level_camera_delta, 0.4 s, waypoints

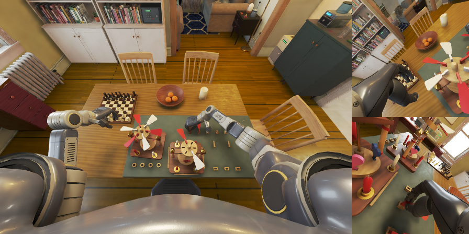R 110 806 391, -2 100 -3, -100 -2 1, 1, tips 15 38 124, 24 53 126, 7 55 125, -10 41 57, -21 41 52. L -340 554 311, 0 100 0, -18 0 -98, 36, tips 15 -21 125, 24 -72 126, 6 -72 125, -10 -40 66, -21 -39 60. Base. Head 0 58. Camera 872, 0 85 53, 100 0 0

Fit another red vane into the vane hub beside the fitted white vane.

R501487500500499500499t502517494i498491497m499494497r500500499l500500499 L500500500500501500501t500500500i500500500m500500500l499500500 B500500500
